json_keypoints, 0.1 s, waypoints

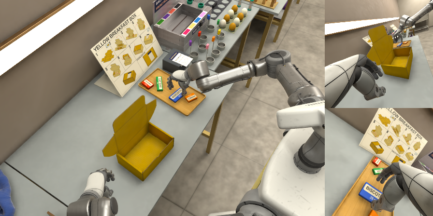R 687 -323 857, 0 0 -100, 100 -8 0, 59, tips 12 13 134, 25 88 136, 7 89 135, -11 44 71. L 559 278 937, 0 -34 -94, -71 66 -24, 30, tips 15 -27 134, 25 -73 135, 6 -74 135, -11 -44 71. Base. Camera 130 511 1969, 38 -49 -78, -79 -62 0
{"right": {"points": [687.5, -323.2, 977.1, 647.9, -319.8, 857.2, 726.8, -326.2, 857.1], "thumb": [12.5, 13.2, 133.9], "index": [25.2, 88.0, 135.7], "middle": [7.3, 89.0, 135.1], "ring": [-10.9, 43.8, 71.3]}, "left": {"points": [559.1, 318.4, 1049.9, 541.2, 294.6, 931.0, 576.7, 261.3, 942.9], "thumb": [14.7, -27.2, 133.8], "index": [25.2, -73.3, 135.1], "middle": [6.5, -73.6, 134.9], "ring": [-11.0, -43.8, 71.1]}, "base": [0.0, 0.0, 0.000]}

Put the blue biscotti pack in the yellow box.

{"right": {"points": [688.6, -327.2, 962.0, 649.2, -324.1, 841.9, 728.2, -329.8, 842.0], "thumb": [12.6, 13.4, 133.9], "middle": [7.2, 88.4, 135.1], "ring": [-10.9, 43.8, 71.4]}, "left": {"points": [559.4, 317.2, 1050.1, 541.4, 294.0, 931.1, 576.9, 260.5, 942.9], "thumb": [15.3, -27.8, 133.7], "index": [25.5, -73.0, 135.1], "middle": [6.5, -72.7, 134.9], "ring": [-11.0, -43.7, 71.2]}, "base": [0.0, 0.7, 0.000]}
